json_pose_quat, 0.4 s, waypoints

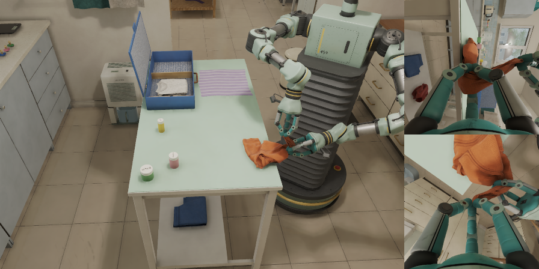R 638 -19 996, 33 7 -94, -62 77 -16, 0, tips 0 -7 147, 6 7 148, -6 5 147. L 597 14 880, 75 -65 -16, 43 29 86, 0, tips 0 7 148, 5 -2 148, -6 -1 149. Base. Camera 1645 231 1855, -63 -40 -66, -53 84 -1
{"right": {"position": [0.638, -0.019, 0.996], "rotation": [0.168, -0.339, 0.926, -0.026], "gripper": 0.000, "thumb": [0.000, -0.007, 0.147], "index": [0.006, 0.007, 0.148], "middle": [-0.006, 0.005, 0.147]}, "left": {"position": [0.597, 0.014, 0.880], "rotation": [0.640, 0.587, 0.484, 0.109], "gripper": 0.000, "thumb": [0.000, 0.007, 0.148], "index": [0.005, -0.002, 0.148], "middle": [-0.006, -0.001, 0.149]}, "base": [0.000, 0.000, 0.000]}

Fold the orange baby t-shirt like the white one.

{"right": {"position": [0.645, -0.026, 0.993], "rotation": [0.172, -0.337, 0.925, -0.031], "gripper": 0.046, "thumb": [0.000, 0.024, 0.123], "index": [-0.031, -0.018, 0.110], "middle": [0.029, -0.017, 0.110]}, "left": {"position": [0.586, 0.021, 0.871], "rotation": [0.647, 0.585, 0.478, 0.106], "gripper": 0.056, "thumb": [0.000, -0.028, 0.122], "index": [-0.034, 0.019, 0.108], "middle": [0.035, 0.020, 0.106]}, "base": [0.000, 0.000, 0.001]}
